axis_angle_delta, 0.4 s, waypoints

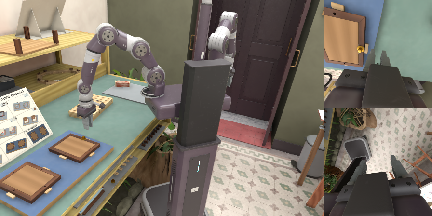R 223 -401 173, 1 -1 -100, -1 -100 1, 71. L 79 534 87, 0 -1 -100, 71 -70 0, 19. Base. Camera -1066 622 786, 81 -36 -46, -37 -93 6

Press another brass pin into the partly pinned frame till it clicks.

right position: 0.1 0.0 -0.1; rotation: 0.95 0.29 0.06 0.1
left position: 11.8 -8.3 -0.1; rotation: -0.51 -0.84 -0.19 0.3
base: 0.0 0.0 0.0
